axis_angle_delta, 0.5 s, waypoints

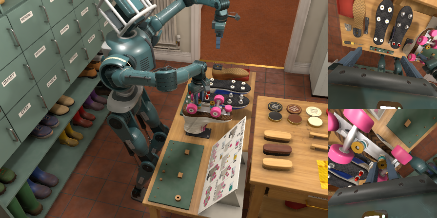R 413 -68 238, 0 0 -100, -63 -78 0, 24. L 472 223 435, 0 0 -100, 0 -100 0, 110. Base. Camera 624 -1265 1257, -24 71 -66, 96 27 -7

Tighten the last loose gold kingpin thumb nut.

right position: 0.0 0.0 0.0; rotation: -0.01 -0.03 -1.00 1.6; gripper: 3.9
left position: 0.0 0.0 0.0
base: 0.0 0.0 0.0
